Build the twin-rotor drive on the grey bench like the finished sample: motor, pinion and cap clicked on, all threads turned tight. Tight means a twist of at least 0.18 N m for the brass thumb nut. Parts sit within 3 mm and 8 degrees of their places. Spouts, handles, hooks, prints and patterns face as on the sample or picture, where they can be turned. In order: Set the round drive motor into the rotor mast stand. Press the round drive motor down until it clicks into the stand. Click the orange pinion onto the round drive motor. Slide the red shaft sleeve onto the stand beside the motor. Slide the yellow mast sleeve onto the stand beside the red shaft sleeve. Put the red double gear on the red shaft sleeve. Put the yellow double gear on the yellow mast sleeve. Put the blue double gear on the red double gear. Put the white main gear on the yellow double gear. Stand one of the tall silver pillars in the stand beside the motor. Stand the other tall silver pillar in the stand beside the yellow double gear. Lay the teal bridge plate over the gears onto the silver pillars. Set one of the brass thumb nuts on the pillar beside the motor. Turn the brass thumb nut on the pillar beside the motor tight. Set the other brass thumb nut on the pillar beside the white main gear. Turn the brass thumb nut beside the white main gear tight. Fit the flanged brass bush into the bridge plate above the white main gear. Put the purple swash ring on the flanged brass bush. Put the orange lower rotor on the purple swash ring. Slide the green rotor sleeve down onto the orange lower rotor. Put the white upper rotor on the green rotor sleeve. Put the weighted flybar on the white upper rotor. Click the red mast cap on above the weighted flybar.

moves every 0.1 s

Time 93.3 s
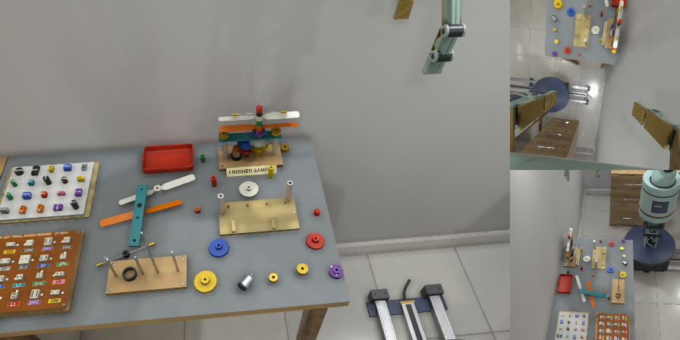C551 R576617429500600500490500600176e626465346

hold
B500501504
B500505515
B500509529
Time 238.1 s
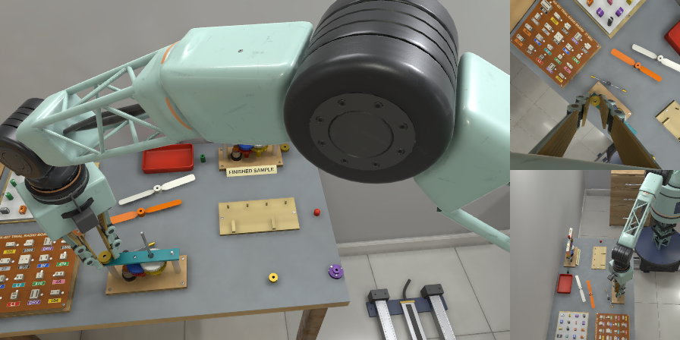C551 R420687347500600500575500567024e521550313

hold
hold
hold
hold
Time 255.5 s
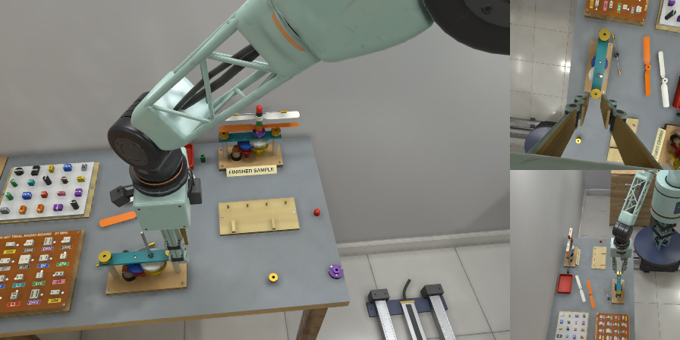C551 R458687351499600500489500599030e539522318

R468500500
R474500494
R493500490
R518500493
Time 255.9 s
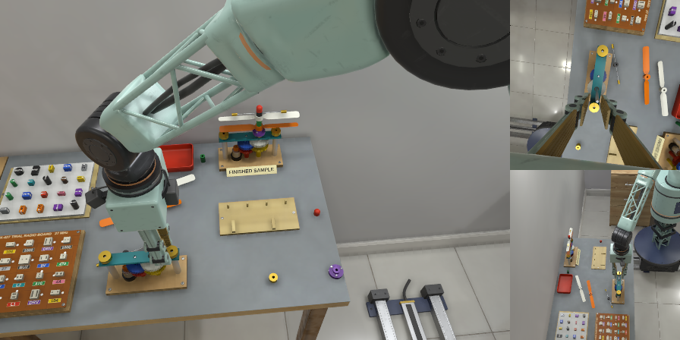C551 R450687349501600500489501599030e534528316

R532500501
R528500506
R508500509
R482501507
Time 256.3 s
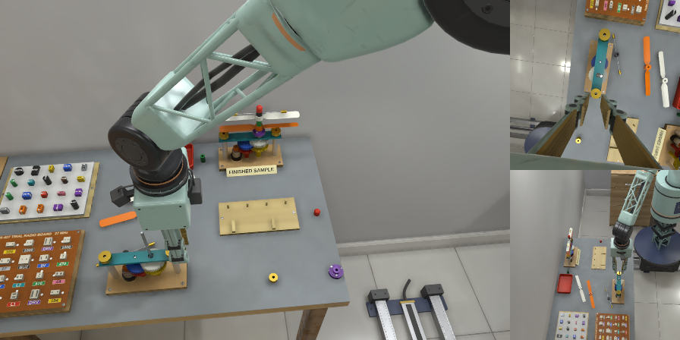C551 R458687351499600500489500599030e539522318

R468500500
R472501494
R493501491
R518499493
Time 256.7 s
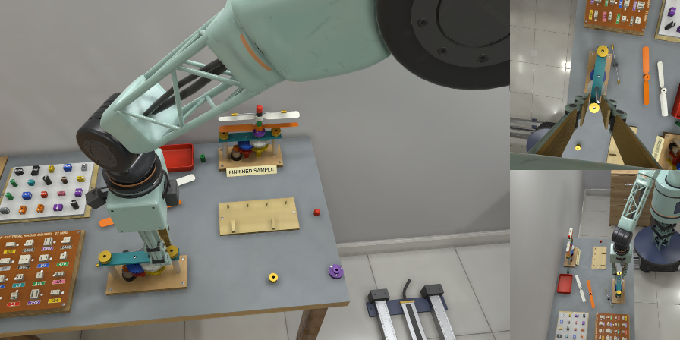C551 R450687349501600500489500599030e535528316

R532500500
R528500506
R509500509
R482501507
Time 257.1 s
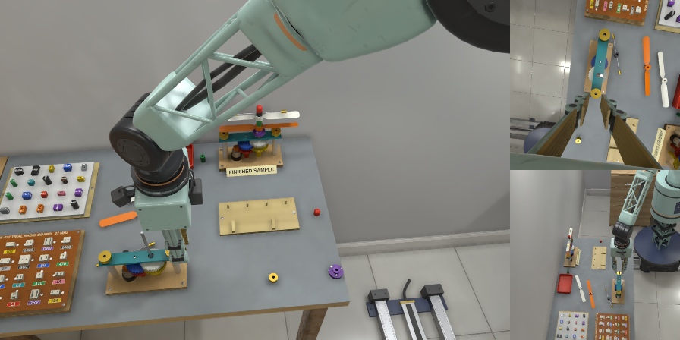C551 R458687351499600500489499599030e539522318

R468500501
R472501500
R487501502
hold
